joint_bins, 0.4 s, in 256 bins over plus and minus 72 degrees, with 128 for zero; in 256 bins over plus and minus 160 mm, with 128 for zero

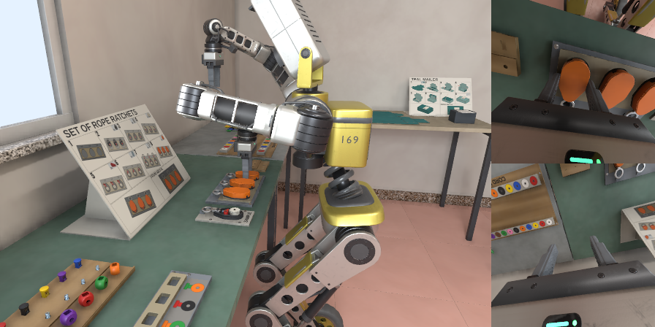R joints 144 56 -113 90 -61 113 39, 390 -329 314, 0 0 -100, 9 100 0, 62. L joints 101 -9 -100 108 -84 75 -69, 233 -105 32, 0 0 -100, 8 100 0, 49. Torso joints 287. Base. Camera 104 984 425, 12 -94 -31, -99 -12 0

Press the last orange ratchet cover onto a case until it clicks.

128 128 128 128 128 128 128 144 128 128 128 128 128 128 128 91 128 128 128 128
